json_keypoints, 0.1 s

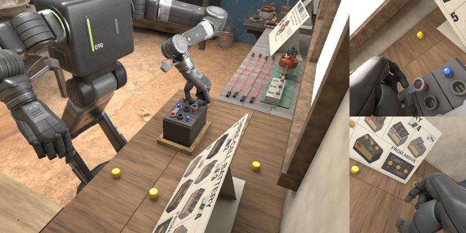R 324 -394 237, 0 0 -100, 100 0 0, 20, tips 15 22 124, 15 72 126, 6 44 74, -10 41 66, -21 39 59. L 403 97 137, 0 0 -100, -99 -16 0, 5, tips 18 -33 106, 18 -59 108, 7 -45 62, -10 -43 56, -22 -41 51. Base. Camera 780 -587 671, -46 65 -61, 81 58 2
{"right": {"points": [323.7, -394.2, 357.3, 303.9, -394.0, 237.3, 344.2, -394.1, 237.4], "thumb": [14.9, 22.3, 124.1], "index": [15.2, 71.6, 125.6], "middle": [6.1, 43.6, 74.0], "ring": [-9.8, 40.5, 66.0], "little": [-21.5, 39.1, 59.3]}, "left": {"points": [403.1, 96.9, 257.5, 390.8, 95.0, 137.5, 415.1, 98.9, 137.5], "thumb": [18.4, -32.6, 106.4], "index": [18.2, -59.5, 108.0], "middle": [6.6, -45.0, 62.4], "ring": [-10.1, -43.1, 55.8], "little": [-21.8, -41.2, 51.1]}, "base": [0.0, 0.0, 0.000]}

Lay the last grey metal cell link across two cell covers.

{"right": {"points": [323.7, -394.2, 357.3, 304.0, -394.0, 237.3, 344.1, -394.1, 237.4], "thumb": [15.0, 22.3, 124.1], "index": [15.2, 70.8, 125.5], "middle": [6.3, 43.5, 74.1], "ring": [-9.9, 40.5, 66.1], "little": [-21.3, 39.0, 58.8]}, "left": {"points": [404.0, 96.8, 249.0, 393.9, 95.8, 129.0, 413.8, 98.2, 129.0], "thumb": [18.6, -36.8, 103.9], "index": [19.3, -53.8, 105.2], "middle": [6.6, -45.0, 62.3], "ring": [-10.4, -42.6, 56.0], "little": [-21.2, -40.5, 51.4]}, "base": [0.2, 0.0, 0.000]}
